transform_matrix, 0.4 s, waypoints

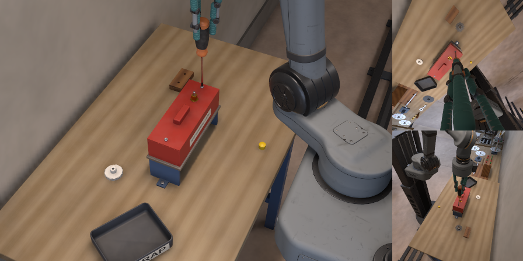R 471 -207 315, 0 0 -100, -12 -99 0, 31. Base. Camera 70 694 1059, 28 -61 -74, -91 -42 0
matrix: 0.992 -0.123 0.000 0.471 -0.123 -0.992 0.000 -0.207 0.000 0.000 -1.000 0.315; gripper: 0.031
base: 0.000 0.000 0.000

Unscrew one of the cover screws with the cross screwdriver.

matrix: 0.471 -0.882 0.003 0.468 -0.882 -0.471 -0.006 -0.210 0.007 0.000 -1.000 0.315; gripper: 0.020
base: 0.000 -0.001 0.000
